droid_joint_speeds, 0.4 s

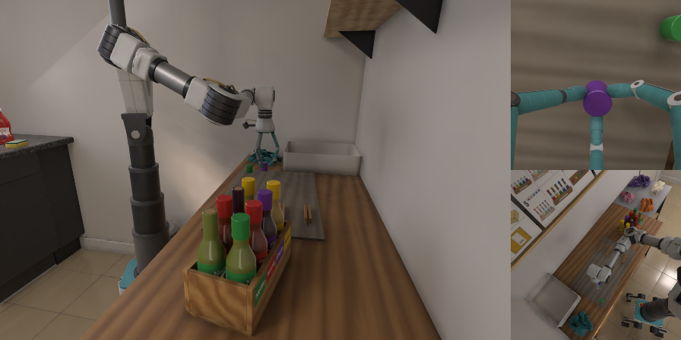R joints 61 31 -78 109 65 -94 28, 520 -60 83, 1 1 -100, 70 72 1, 25, tips 0 -18 198, 18 10 199, -16 10 199. Torso joints 487. Base. Camera 301 -1200 427, 15 94 -30, 99 -15 1

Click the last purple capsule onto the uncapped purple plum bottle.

[0.00, 0.57, 0.12, 0.42, 0.16, -0.02, -0.41, 0.95, 0.000, -0.002, 0.002, -0.003, 0.001, -0.001, -0.001, 0.000, 0.000, 0.000, 0.000, 0.000, 0.000]
